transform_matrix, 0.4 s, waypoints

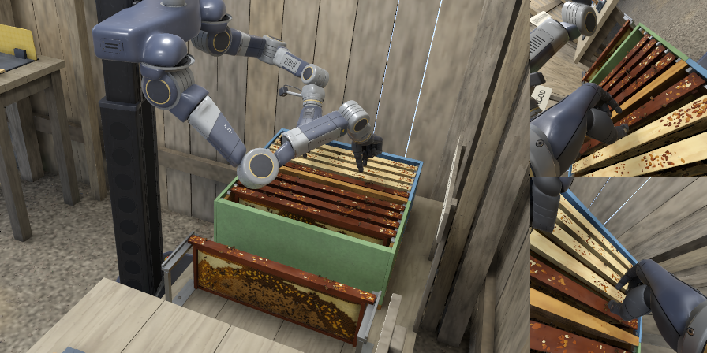R 602 31 229, 19 -1 -98, 29 96 4, 13, tips 15 27 124, 15 66 125, 6 44 74, -10 40 66, -22 39 60. L 426 73 228, 18 -9 -98, 17 98 -6, 12, tips 15 -28 124, 15 -66 125, 6 -43 74, -10 -40 66, -21 -39 60. Base. Camera 477 -1337 983, -11 85 -52, 99 16 6
right matrix: -0.938 0.288 0.191 0.602 0.291 0.957 -0.013 0.031 -0.187 0.043 -0.981 0.229; gripper: 0.013; thumb: 0.015 0.027 0.124; index: 0.015 0.066 0.125; middle: 0.006 0.044 0.074; ring: -0.010 0.040 0.066; little: -0.022 0.039 0.060
left matrix: -0.968 0.168 0.184 0.426 0.154 0.984 -0.091 0.073 -0.196 -0.060 -0.979 0.228; gripper: 0.012; thumb: 0.015 -0.028 0.124; index: 0.015 -0.066 0.125; middle: 0.006 -0.043 0.074; ring: -0.010 -0.040 0.066; little: -0.021 -0.039 0.060
base: 0.000 0.000 0.000

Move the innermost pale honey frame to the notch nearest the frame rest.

right matrix: -0.949 0.232 0.214 0.611 0.238 0.971 0.001 0.063 -0.207 0.052 -0.977 0.199; index: 0.016 0.066 0.125; middle: 0.006 0.043 0.074; ring: -0.010 0.040 0.067; little: -0.021 0.039 0.059
left matrix: -0.955 0.231 0.188 0.433 0.215 0.972 -0.099 0.104 -0.206 -0.054 -0.977 0.198; gripper: 0.011; ring: -0.010 -0.040 0.065; little: -0.021 -0.039 0.059
